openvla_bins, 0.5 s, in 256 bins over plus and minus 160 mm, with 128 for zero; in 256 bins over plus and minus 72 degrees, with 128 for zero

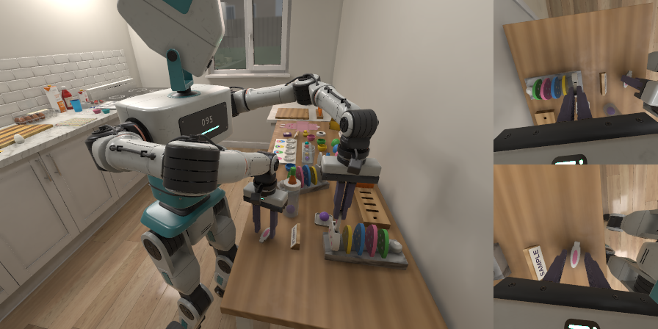R 61 221 767, 4 88 48, -87 -21 45, 44. L 257 135 637, 3 88 48, -98 -6 18, 7. Base. Camera 591, -4 -88 -48

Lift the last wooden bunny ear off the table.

128 136 132 128 128 128 88 128 138 133 128 128 128 0 128 128 128
